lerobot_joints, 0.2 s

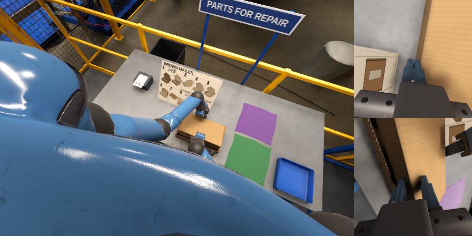R joints -55 -16 106 -26 -73 -32, 345 -3 142, 53 1 -85, 85 1 53, 31. L joints -15 19 58 22 -71 -80, 518 11 75, 1 -38 -93, -100 -1 -1, 2. Torso joints 840. Base. Camera 83 24 962, 36 17 -92, 42 -91 0
{"right_j1.pos": -55.0, "right_j2.pos": -15.5, "right_j3.pos": 106.4, "right_j4.pos": -26.4, "right_j5.pos": -72.6, "right_j6.pos": -31.7, "right_grip.pos": 33, "left_j1.pos": -15.5, "left_j2.pos": 18.7, "left_j3.pos": 57.7, "left_j4.pos": 22.4, "left_j5.pos": -70.9, "left_j6.pos": -80.2, "left_grip.pos": 2, "t1.pos": 839.7, "forward.pos": 0.0, "left.pos": 0.0, "turn_left.pos": 0.0}

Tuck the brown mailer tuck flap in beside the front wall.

{"right_j1.pos": -57.2, "right_j2.pos": -16.1, "right_j3.pos": 104.0, "right_j4.pos": -30.7, "right_j5.pos": -69.5, "right_j6.pos": -27.3, "right_grip.pos": 32, "left_j1.pos": -15.5, "left_j2.pos": 18.7, "left_j3.pos": 57.4, "left_j4.pos": 22.5, "left_j5.pos": -71.4, "left_j6.pos": -80.3, "left_grip.pos": 7, "t1.pos": 839.5, "forward.pos": 0.0, "left.pos": 0.1, "turn_left.pos": 0.0}
